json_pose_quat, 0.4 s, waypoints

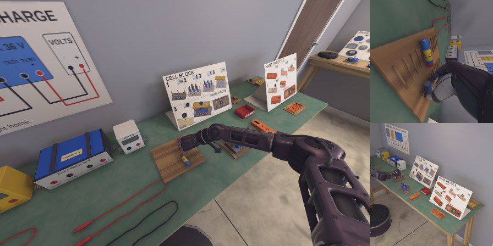R 482 78 21, 47 40 -79, -65 76 0, 12, tips 13 22 104, 12 57 106, 5 36 62, -8 34 55, -18 32 50. Base. Camera 132 12 526, 70 12 -70, 17 -99 0
{"arm": {"position": [0.482, 0.078, 0.021], "rotation": [0.307, -0.326, 0.887, 0.112], "gripper": 0.012, "thumb": [0.013, 0.022, 0.104], "index": [0.012, 0.057, 0.106], "middle": [0.005, 0.036, 0.062], "ring": [-0.008, 0.034, 0.055], "little": [-0.018, 0.032, 0.050]}, "base": [0.000, 0.000, 0.000]}

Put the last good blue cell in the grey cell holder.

{"arm": {"gripper": 0.004, "thumb": [0.013, 0.027, 0.104], "index": [0.013, 0.049, 0.105]}}
